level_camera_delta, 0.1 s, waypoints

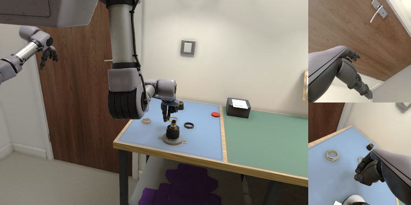R 80 483 918, 0 100 0, 25 -1 97, 5, tips 15 36 124, 21 55 125, 5 58 126, -12 41 60, -27 38 55. L -559 292 1137, -25 94 24, -23 18 -96, 96, tips 15 12 123, 26 -105 124, 5 -106 125, -16 -106 122, -40 -102 103. Base. Camera 544, 2 40 92, 100 -5 0

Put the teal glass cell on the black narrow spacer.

R522433427500499500495t499506499i500499499m500495498r500500500l500500500 L500500500 B499500500
